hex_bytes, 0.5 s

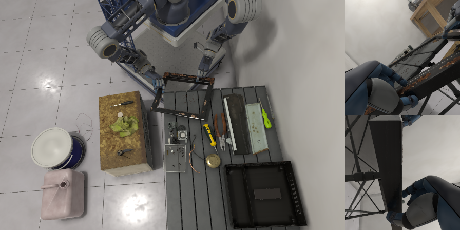R -127 1028 582, 11 59 -80, 76 -57 -31, 20, tips 13 21 104, 11 71 105, 5 37 62, -8 34 56. L 81 1004 642, -30 86 -42, 20 48 85, 14, tips 13 -21 104, 12 -58 106, 6 -38 53, -9 -36 47. Camera 1507, -5 92 39, 100 5 0

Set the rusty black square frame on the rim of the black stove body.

80A80E7FF7F67FE7ECF7980D84C7E98037B17FC8008047DE8008007E8801800800800800800FF17F2800801800800800800800800800800800
